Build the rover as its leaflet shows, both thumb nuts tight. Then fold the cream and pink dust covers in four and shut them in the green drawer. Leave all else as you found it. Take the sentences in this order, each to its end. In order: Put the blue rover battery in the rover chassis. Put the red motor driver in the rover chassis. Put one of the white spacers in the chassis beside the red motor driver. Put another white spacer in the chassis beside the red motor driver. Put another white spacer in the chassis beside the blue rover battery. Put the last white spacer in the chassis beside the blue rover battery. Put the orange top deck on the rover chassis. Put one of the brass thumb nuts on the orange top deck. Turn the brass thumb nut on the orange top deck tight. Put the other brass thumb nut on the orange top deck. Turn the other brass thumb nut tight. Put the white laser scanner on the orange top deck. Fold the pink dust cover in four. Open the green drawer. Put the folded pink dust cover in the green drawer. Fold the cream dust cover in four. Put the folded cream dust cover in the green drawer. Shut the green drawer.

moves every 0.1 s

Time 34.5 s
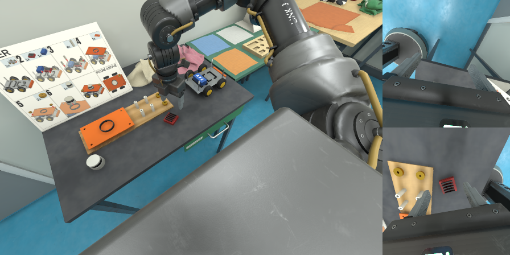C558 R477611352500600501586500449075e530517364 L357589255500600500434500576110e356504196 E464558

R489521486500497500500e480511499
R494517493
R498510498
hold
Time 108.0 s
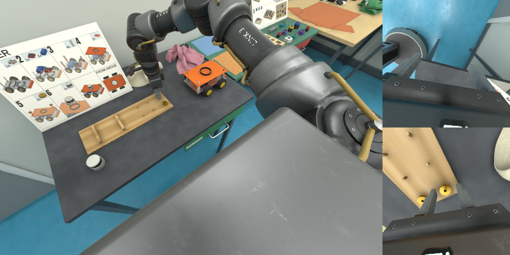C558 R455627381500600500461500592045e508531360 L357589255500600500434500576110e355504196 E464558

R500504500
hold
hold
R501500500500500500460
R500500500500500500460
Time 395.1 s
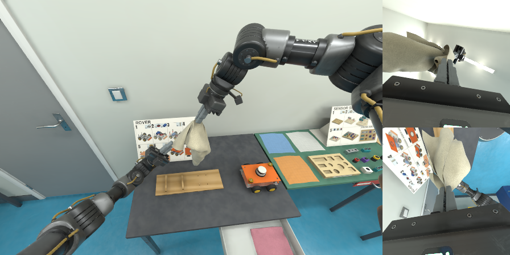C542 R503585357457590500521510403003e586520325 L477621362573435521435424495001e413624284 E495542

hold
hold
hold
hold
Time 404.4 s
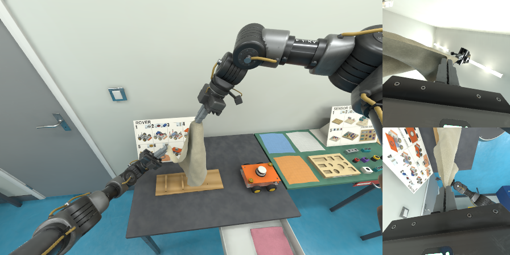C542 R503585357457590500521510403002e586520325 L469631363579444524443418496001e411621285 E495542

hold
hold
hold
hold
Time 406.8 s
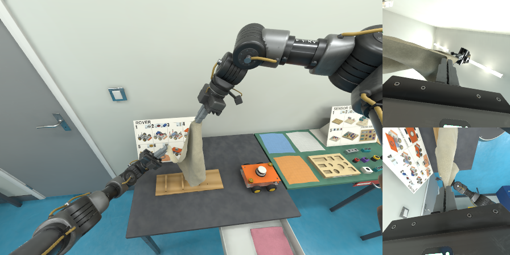C542 R503585357457590500521510403002e586520325 L469631363579444524443418496001e411621285 E495542

hold
hold
hold
hold
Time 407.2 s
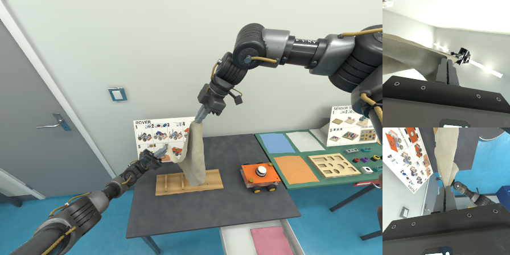C542 R503585357457590500521510403002e586520325 L469631363579444524443418496001e411621285 E495542

hold
hold
hold
hold
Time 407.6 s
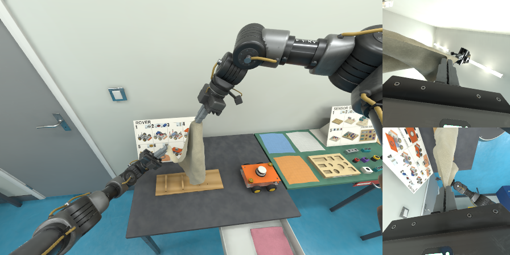C542 R503585357457590500521510403002e586520325 L469631363579444524443418496001e411621285 E495542

hold
hold
hold
hold
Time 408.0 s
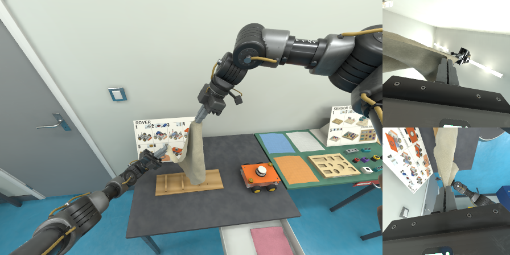C542 R503585357457590500521510403002e586520325 L469631363579444524443418496001e411621285 E495542

hold
hold
hold
hold
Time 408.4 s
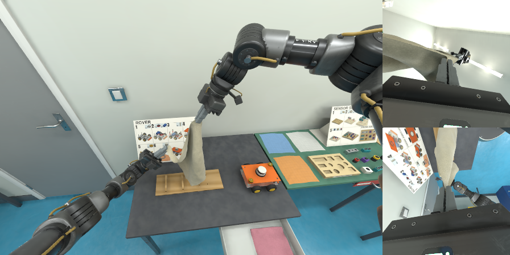C542 R503585357457590500521510403002e586520325 L469631363579444524443418496001e411621285 E495542

hold
hold
hold
hold
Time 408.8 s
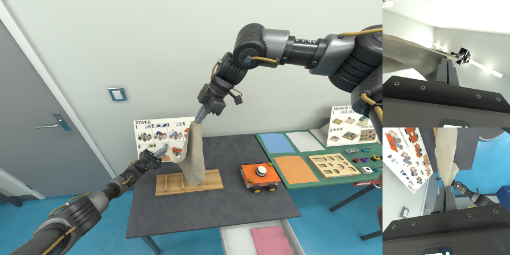C542 R503585357457590500521510403002e586520325 L469631363579444524443418496001e411621285 E495542

hold
hold
hold
hold
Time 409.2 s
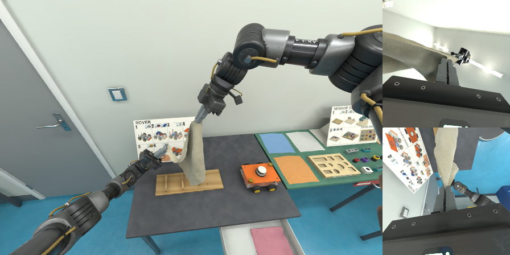C542 R503585357457590500521510403002e586520325 L469631363579444524443418496001e411621285 E495542

hold
hold
hold
hold
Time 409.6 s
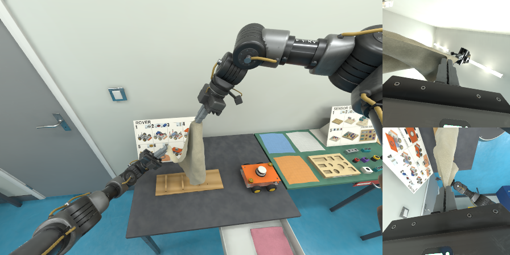C542 R503585357457590500521510403002e586520325 L469631363579444524443418496001e411621285 E495542

hold
hold
R502500499500500500490 L500499498500500502500
R504501498 L500497496500500504500
R506502497499501501500 L499495493499499506500
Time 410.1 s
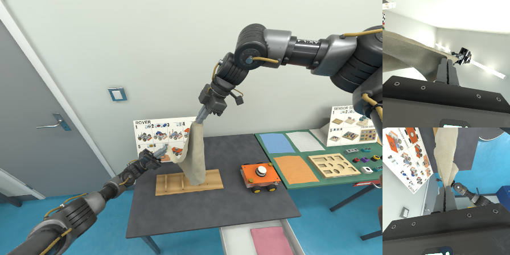C542 R504586357456590500520510403002e587520324 L469630362581447524446416496001e408621284 E495542

R508502496 L499493490499499509500
R511503495499501502500 L498491487499499512500
R514504495498502502500 L498488484499498514500
R516505494498502502500 L498487482498498516500
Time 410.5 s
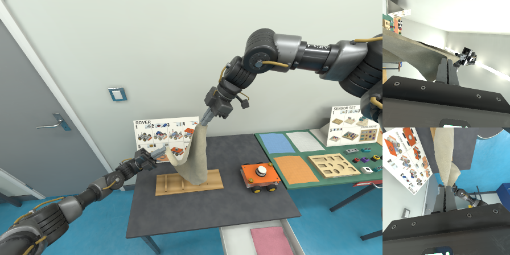C542 R509587355454589499518508402002e593522323 L469626357588462527461408496001e391618278 E495542

R517504493498501502500 L499487481498498518500
R517505493498501502500 L499487481498499518500
R516506493498502502500 L498487481498499517500
R516507492498502502500 L498488481498499517500
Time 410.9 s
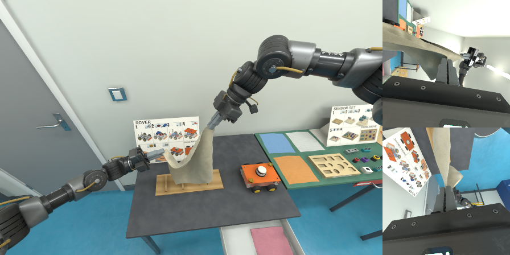C542 R516590353452587498515506401002e601526321 L468621349594486530485401498001e373607274 E495542

R515508490498502502500 L498489481498499516500
R514510488498502502500 L499491481498500514500
R514512486498502502500 L499493481497500513500
R513515484498502502500 L499495481497500512500
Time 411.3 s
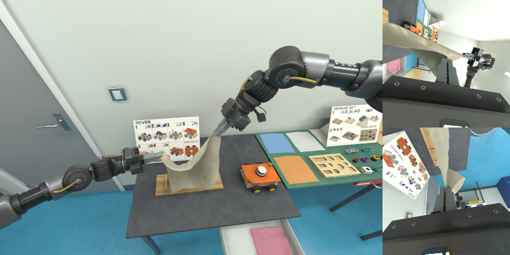C542 R521594347449586497513504401002e609530318 L467618341595506532505400502001e363597271 E495542

R512516482499502502500 L499497481497501511500
R512518481499502502500e519511489 L500497481497501510500
R512518481499502502500 L500497482497501510500
R512518481498502502500 L500498482497501510500
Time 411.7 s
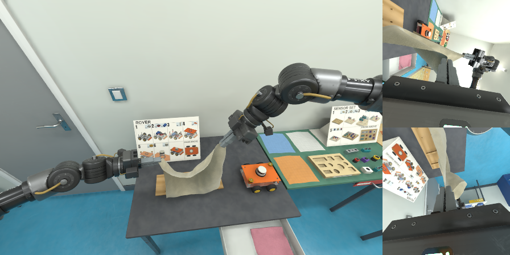C542 R526601340447584497510503401002e617535313 L467616334593521530520402506001e357591270 E495542

R512518481 L500499482497501510500
R512518481499502501500 L500498482497501510500
R512518480499502502500 L499498482497501510500
R511517481498502502500 L499498482497501510500
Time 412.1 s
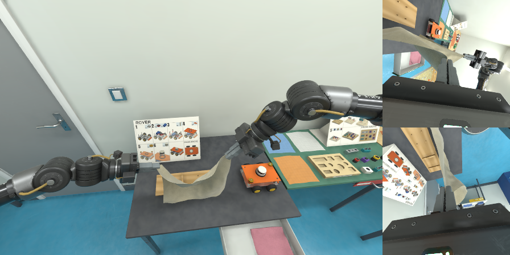C542 R531609332444583497507501400002e625541308 L467616326589535528534406510001e355585269 E495542

R511516482498502502500 L500498483497501509500
R509514485499502501500 L500498485497501507500
R507512488 L500498488497501506500
R505508492500501501500 L500499492498501505500
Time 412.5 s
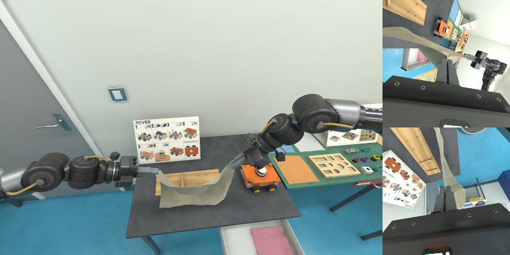C542 R534614326443582497505500400002e630546304 L467615321586545526543411513001e353581271 E495542

R503505495 L500500495
hold
R501501499 L500500499500500501500
hold
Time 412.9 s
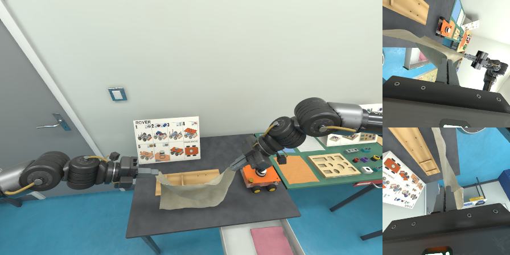C542 R535615325443582498504500400002e631547302 L467615320585547525545412513001e353580271 E495542

hold
hold
hold
hold
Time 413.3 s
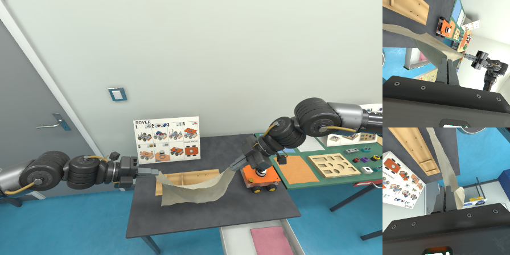C542 R535615325443582498504500400002e631547302 L467615320585547525545412513001e353580271 E495542

hold
hold
hold
hold
